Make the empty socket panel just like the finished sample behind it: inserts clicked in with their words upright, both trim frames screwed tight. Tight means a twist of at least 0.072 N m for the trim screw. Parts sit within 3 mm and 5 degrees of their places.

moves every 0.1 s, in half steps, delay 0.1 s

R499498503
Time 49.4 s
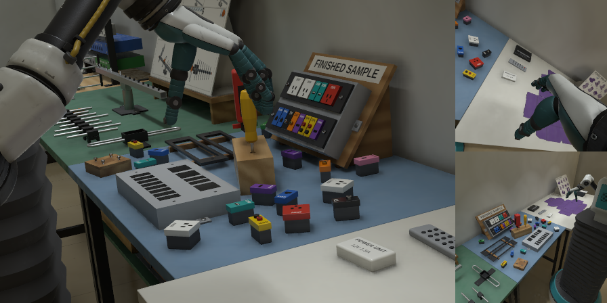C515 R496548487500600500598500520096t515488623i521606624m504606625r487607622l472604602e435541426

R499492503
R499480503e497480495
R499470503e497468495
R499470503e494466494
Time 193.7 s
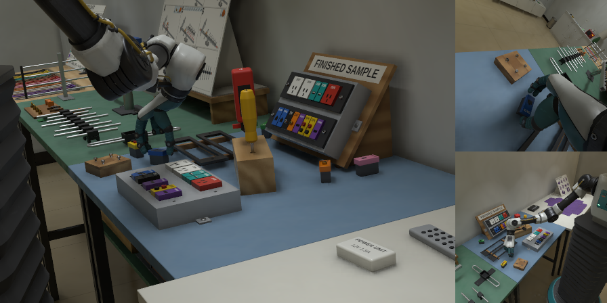C515 R451605678500600500418500557055t514512625i523582625m506582625r490540566l479539559e449545592

Rt501511500i500488500m500489500
R499496498t500507500i500493500m500493500
Rt500506499m500497499
Rt501511498i500497499m500496499r500500497l500500498
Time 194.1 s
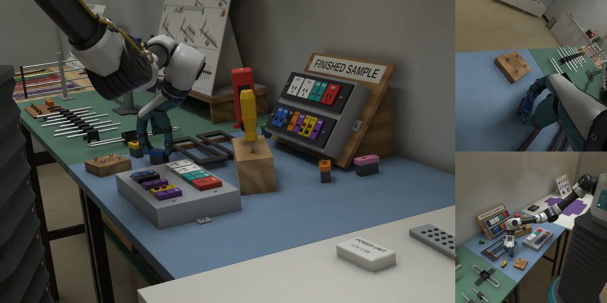C515 R451605678500600500418500557042t515517625i524574626m506575626r490540566l479539559e449545592

Rt501518496i499493498m500493497l501500497
R499492498t501516497m500492498r500500497
R499474498t501517496i499490498m500490497r500500497l501501497
R499452494499496498500r500500497
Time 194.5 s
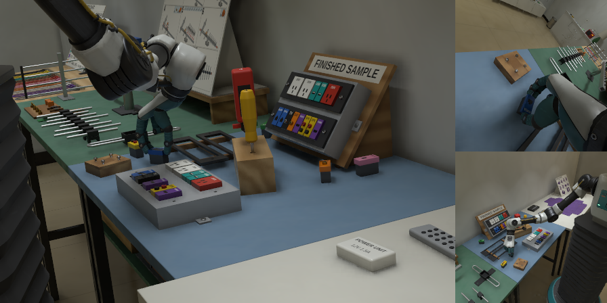C515 R452604678500600500418500558040t515520624i523575625m507575625r490540562l479539556e449545592

R496426474500486500500r500500497l500500498
R496410447500474500500m499491498r500500497l500500498
R494428405500452500500
R491460372498434501500
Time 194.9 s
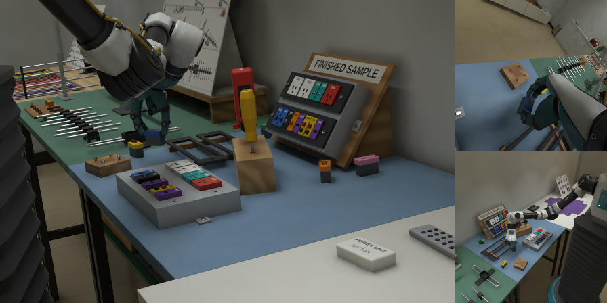C515 R451589669501600501409500542040t515519624i523574625m506574625r490540558l479540553e458544583

R489486355498424501500r499501498l500501499
R487494351498420501500
R486498354498422501500
R489502362497426502500r500501499l500501499
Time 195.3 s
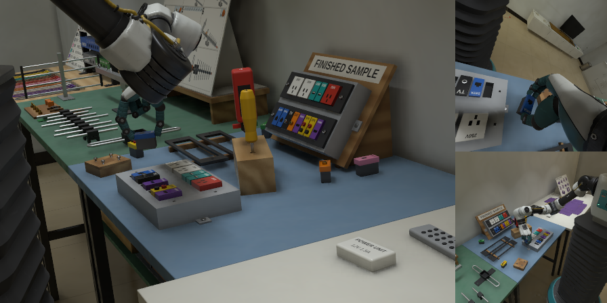C515 R449587639501600501401501489040t515519624i523574625m506574625r490541557l478541552e470542566

R492512395497444502500
R494522429498462501500
R494518464498480501500r500502499
R497506488
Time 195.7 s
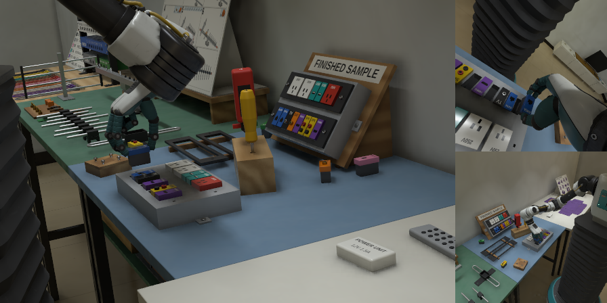C515 R448591623500600501408500461040t515519624i523574625m506574625r490542556l478542551e473541557

hold
hold
hold
hold
R497498502
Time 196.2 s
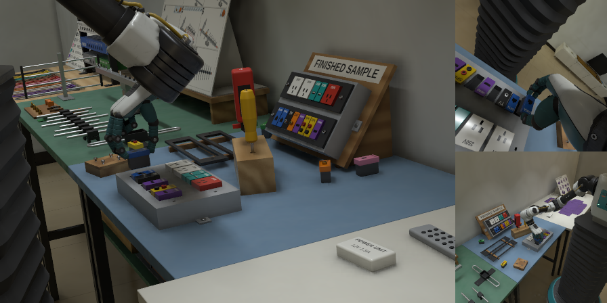C515 R448591623500600500408500460040t515519624i523574625m506574625r490543556l478542551e473541558

hold
hold
hold
R499512498
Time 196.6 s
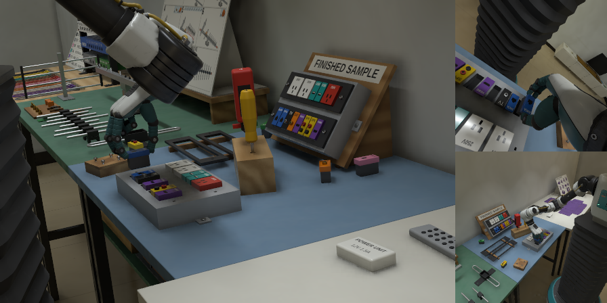C515 R448591623500600500408500460040t515519624i523574625m506574625r490543556l478542551e473541558

R499524498500498500500
R497524499
R497518499
R497524499
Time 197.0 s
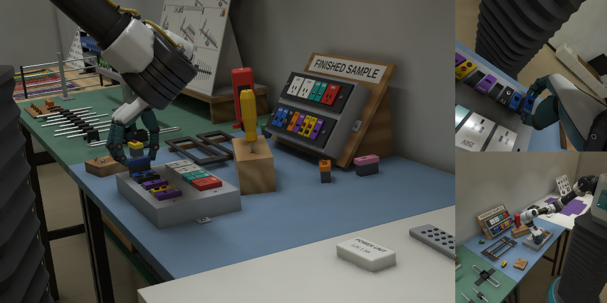C515 R448596623500600500409500460040t515519624i523574625m506574625r490543556l478542551e470544558

R499534498
R497526499
hold
hold
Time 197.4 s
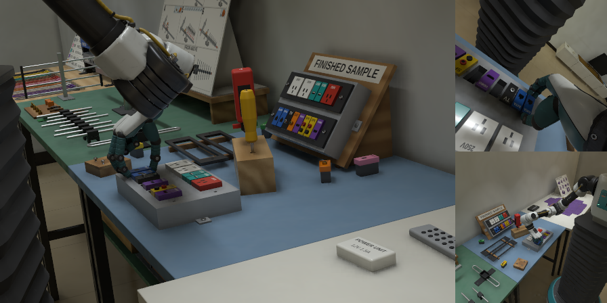C515 R448601623500600500409500460040t515519624i523574625m506574625r490543556l478542551e466547558

hold
Rt500509499i500495500m500495499
R500498500t501500500i500499500m500499500
R500496500t500498500i500502500m500502500
